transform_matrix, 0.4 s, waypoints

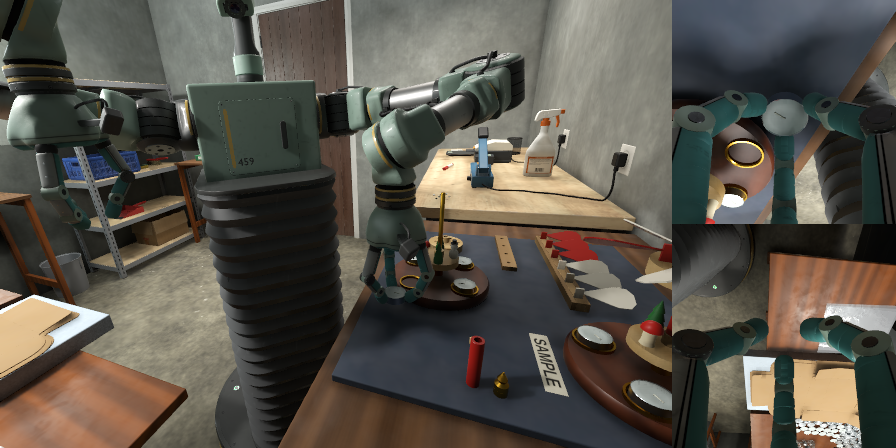R 350 -268 243, 0 0 -100, 41 -91 0, 31, tips 0 -23 146, 20 12 147, -20 12 146. L 451 146 68, 1 0 -100, 20 -98 0, 33, tips 0 26 146, 21 -12 146, -21 -12 146. Base. Camera 832 -74 352, -89 29 -35, 33 94 -6
right matrix: 0.912 0.411 0.002 0.350 0.411 -0.912 -0.001 -0.268 0.001 0.001 -1.000 0.243; gripper: 0.031; thumb: 0.000 -0.023 0.146; index: 0.020 0.012 0.147; middle: -0.020 0.012 0.146
left matrix: 0.980 0.199 0.011 0.451 0.199 -0.980 -0.001 0.146 0.011 0.003 -1.000 0.068; gripper: 0.033; thumb: 0.000 0.026 0.146; index: 0.021 -0.012 0.146; middle: -0.021 -0.012 0.146
base: 0.000 0.000 0.000

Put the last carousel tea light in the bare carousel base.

right matrix: 0.913 0.408 0.001 0.350 0.408 -0.913 0.003 -0.269 0.002 -0.002 -1.000 0.243; gripper: 0.030; thumb: 0.000 -0.023 0.147; index: 0.020 0.012 0.146; middle: -0.021 0.013 0.147
left matrix: 0.992 0.130 -0.004 0.398 0.130 -0.992 0.001 0.213 -0.004 -0.001 -1.000 0.066; gripper: 0.018; thumb: 0.000 0.020 0.144; index: 0.014 -0.008 0.143; middle: -0.014 -0.008 0.143
base: 0.000 0.000 -0.001
